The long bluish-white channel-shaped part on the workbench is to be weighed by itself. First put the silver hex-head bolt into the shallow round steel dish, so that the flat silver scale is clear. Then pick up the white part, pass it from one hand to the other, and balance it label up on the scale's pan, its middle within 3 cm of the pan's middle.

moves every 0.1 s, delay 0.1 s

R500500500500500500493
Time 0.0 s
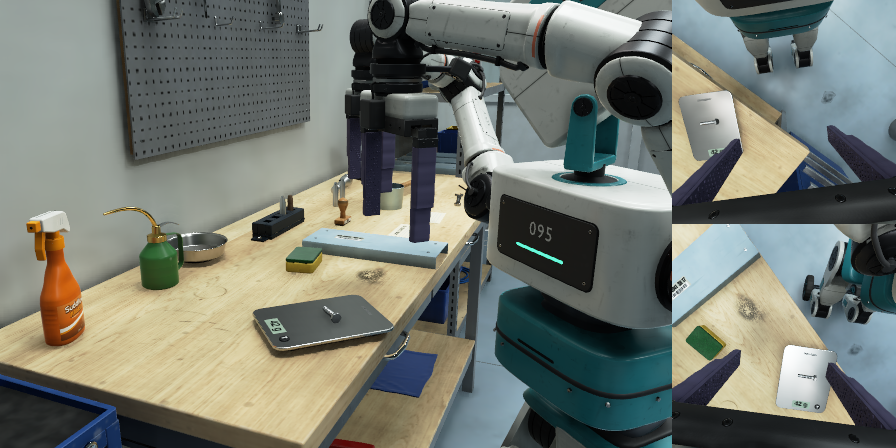C516 R518559527500600500538500407128e569514577 L522555440500600500538500407128e577503392

R499504497500504499500
R496509493501511497481
R493515488502518495500e486491489
R491521483501525493469e476494490
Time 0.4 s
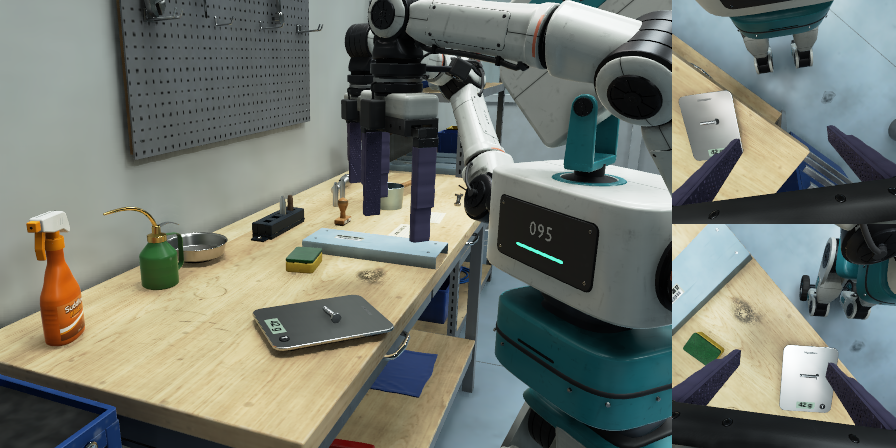C516 R517562525503600501527500404128e568512575 L522555440500600500538500407128e577503392

R490524481500528492500e475495489
R489525480500529492460e474498490
R489524479499529492470e472505495
R489524478497529493479e475507497
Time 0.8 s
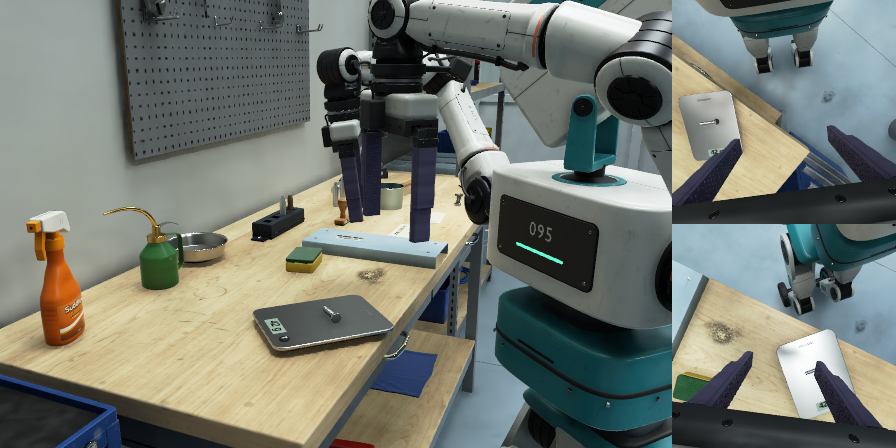C516 R512572516516599498484501401084e557509569 L522555440500600500538500407128e577503392

R489524478496529493500
R489524478496529493473e483507498
R488524478495529494500e484511503
R487525478494529494500
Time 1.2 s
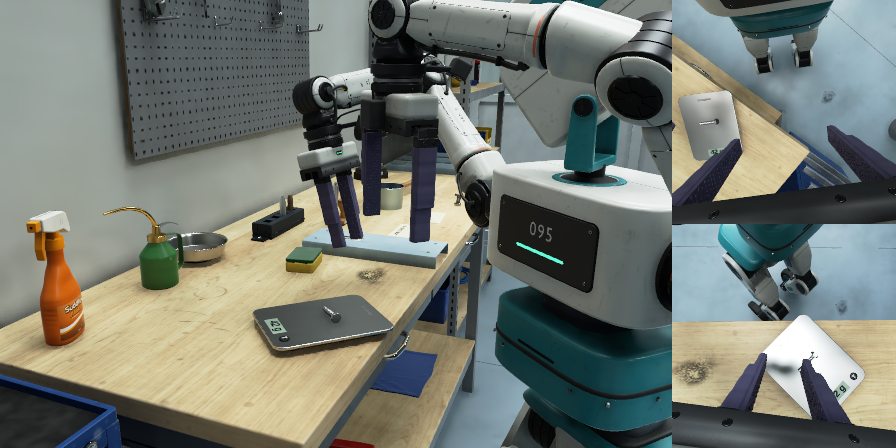C516 R507583506523596485443501418044e547512567 L522555440500600500538500407128e577503392

R487528478494529495500
R487533477493529496500
R489532482494523497500
R492525489496514499500
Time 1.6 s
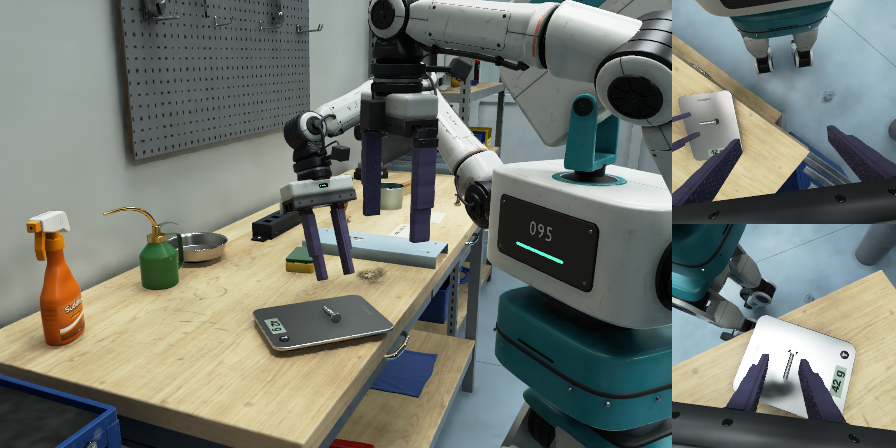C516 R502597496521592466413501450044e542515568 L522555440500600500538500407128e577503392

R496515495498507500500
R499506498
hold
hold
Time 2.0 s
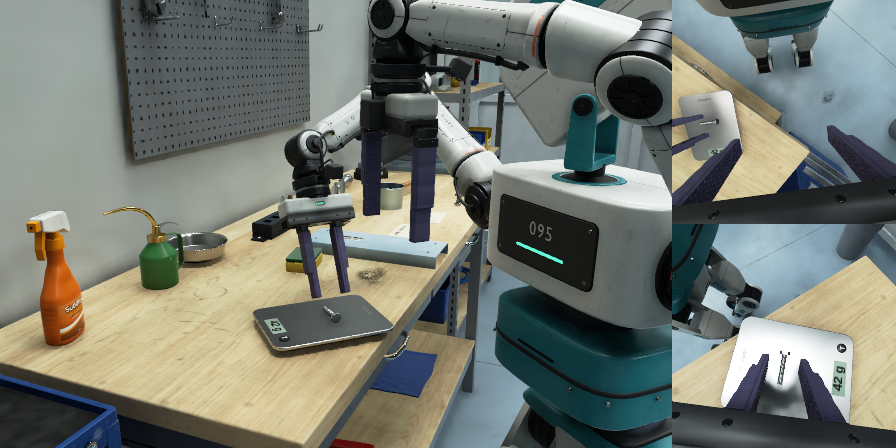C516 R500602494518591462409501458044e540517568 L522555440500600500538500407128e577503392

R500500500
R500504500
R500510500
R500515500
R500517500
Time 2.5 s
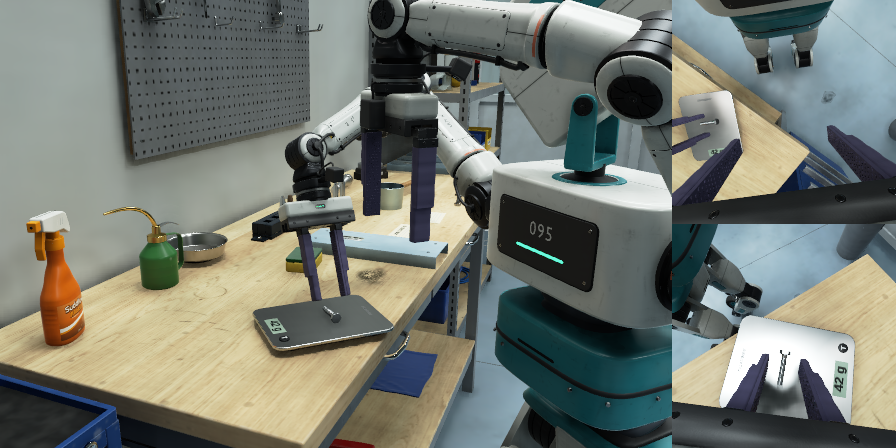C516 R500604494518591462409500458044e539518568 L522555440500600500538500407128e577503392

R500515500
R501512500
hold
R500502500
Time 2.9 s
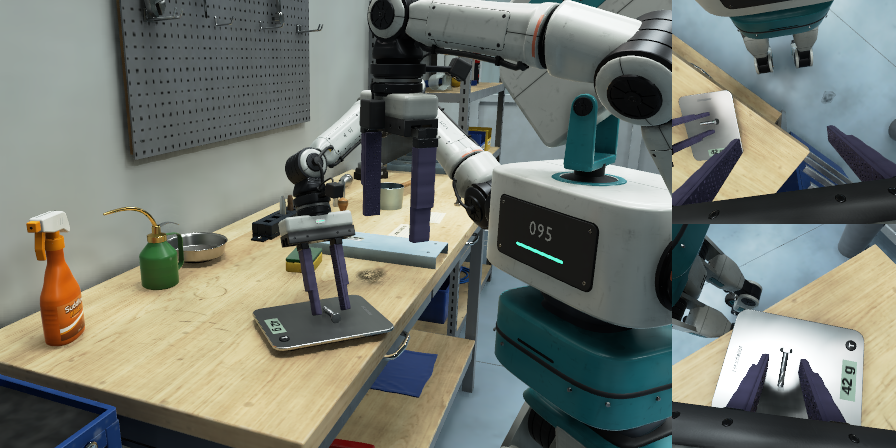C516 R500611494518591462409500458044e537520568 L522555440500600500538500407128e577503392

hold
R500500500500500500460
R500499500500500500460
R500499500500500500460
hold
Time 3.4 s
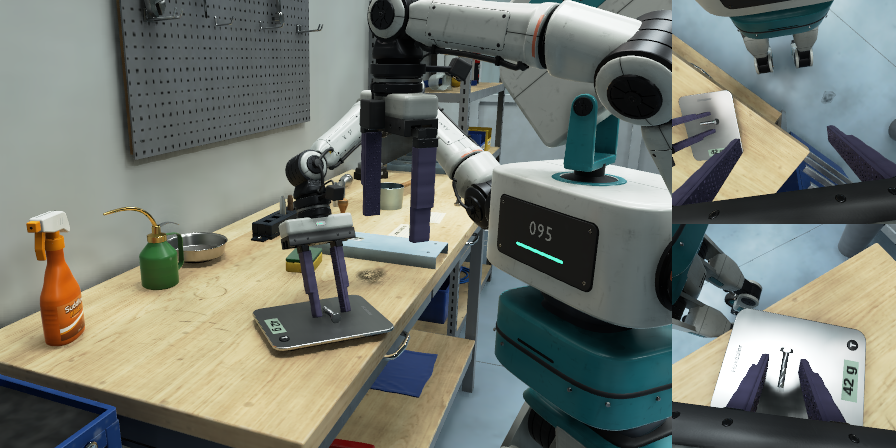C516 R500611494518591462409500458044e537520568 L522555440500600500538500407128e577503392

hold
R500500500500500500474
hold
hold
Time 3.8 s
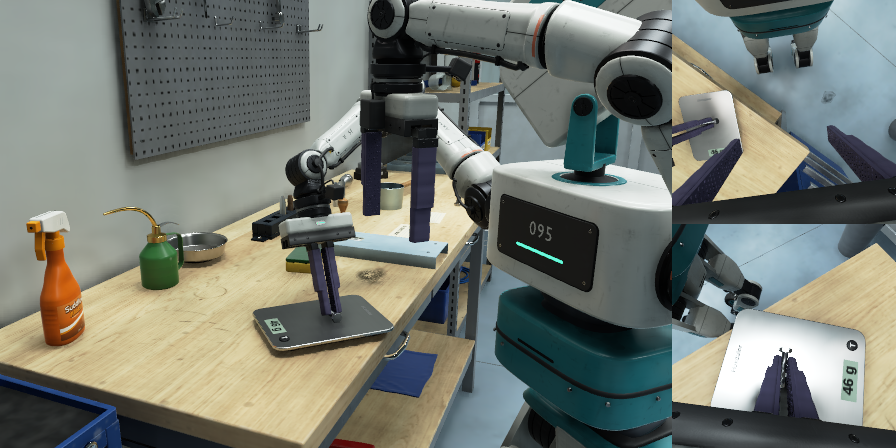C516 R500611494518591462409500458009e537520568 L522555440500600500538500407128e577503392

hold
hold
R500492500e504495498
R499482501
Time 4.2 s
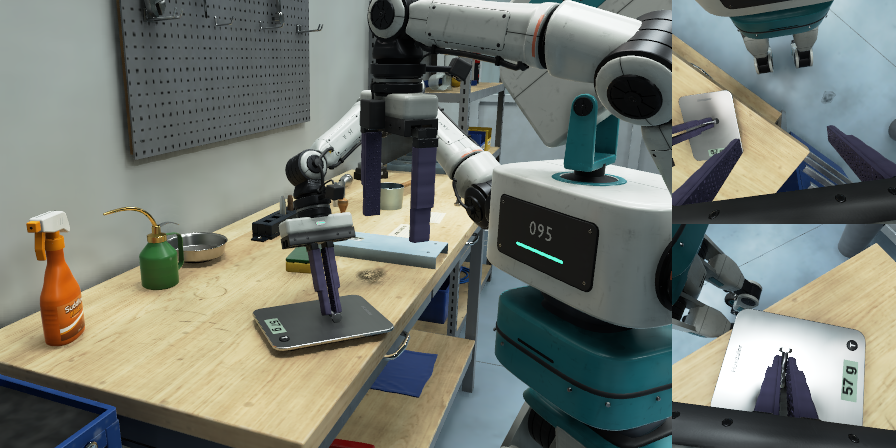C516 R500611494518591462409500458008e537520568 L522555440500600500538500407128e577503392

R494470506500504500500
R486464515500509500500
R477473526499516500500
R469488534499522500500e515501510
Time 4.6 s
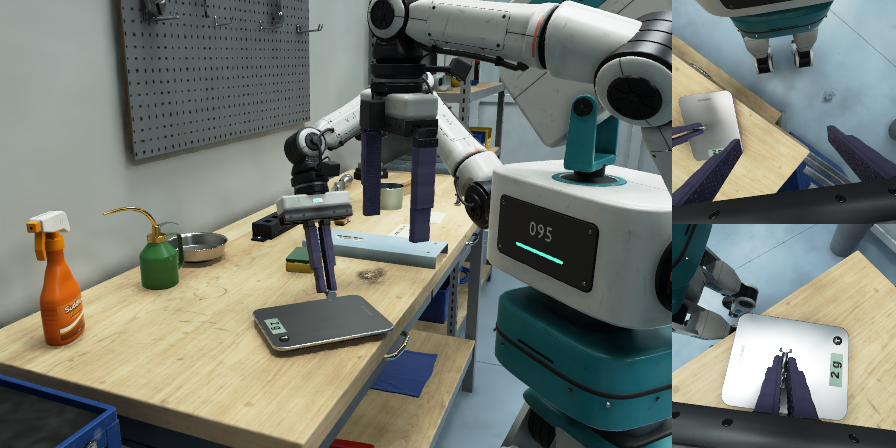C516 R497599497515591461406500465008e542517570 L522555440500600500538500407128e577503392

R465496539500524500500e512500507
R464499540501524500500e508501505
R464500540500525500500e506501503
R464500540500525500500e504499501
